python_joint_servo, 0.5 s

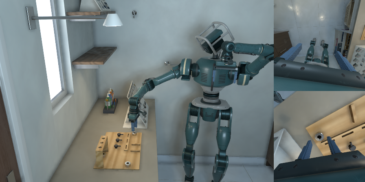R joints 42 58 -41 68 -113 86 -91, 478 -505 867, 0 0 -100, 100 2 0, 50. L joints 134 22 -103 88 -50 97 -116, 411 68 1261, 0 0 -100, 0 -100 0, 110. Torso joints 446. Base. Camera 1874 10 1683, -89 -31 -34, -33 94 -1
right.servo_j([0.741, 1.017, -0.723, 1.179, -1.975, 1.505, -1.596])
right.gripper.move(0.050)
left.servo_j([2.332, 0.384, -1.790, 1.535, -0.877, 1.687, -2.027])
left.gripper.move(0.110)
torso.move(0.446)
base.move(0.000, 0.000, 0.000)

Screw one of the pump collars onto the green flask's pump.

right.servo_j([0.719, 0.988, -0.738, 1.130, -1.987, 1.451, -1.616])
